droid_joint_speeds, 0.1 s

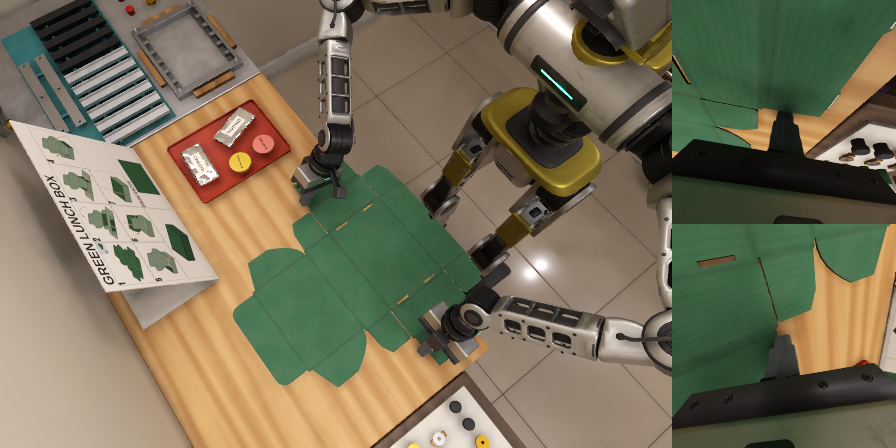R joints 72 47 -101 99 -132 56 -23, 511 -217 17, 44 1 -90, 90 2 44, 0. L joints 88 44 -123 101 -130 48 -100, 499 220 15, 43 1 -90, -1 100 1, 0. Torso joints 481. Base. Camera 719 194 1038, -21 -29 -93, -81 58 0

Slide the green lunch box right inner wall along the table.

[0.21, 0.15, 0.12, -0.21, 0.64, -0.16, -0.58, 0.89, 0.18, 0.11, 0.07, 0.22, 0.13, 0.15, 0.01, 1.00, 0.000, 0.000, 0.000, 0.00]
